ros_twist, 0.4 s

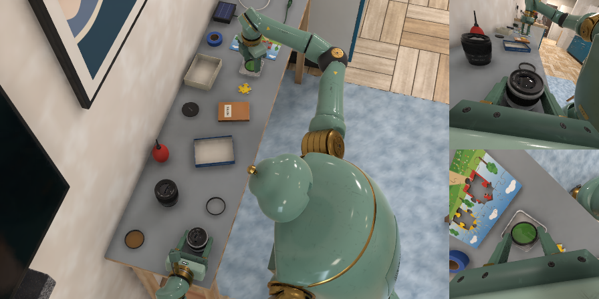R 479 -591 829, 0 1 -100, -74 67 0, 53. L 469 85 834, -3 -96 -26, -100 4 -1, 63. Base. Camera 159 590 2315, 18 -47 -86, -96 -27 -6

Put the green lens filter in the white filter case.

right_twist: {linear: {x: 0.000, y: 0.000, z: 0.000}, angular: {x: 0.00, y: 0.00, z: 0.00}}
right_gripper: {position: 0.045}
left_twist: {linear: {x: 0.000, y: 0.000, z: 0.000}, angular: {x: 0.00, y: 0.00, z: 0.00}}
left_gripper: {position: 0.046}
cmd_vel: {linear: {x: 0.000, y: 0.000}, angular: {z: 0.000}}
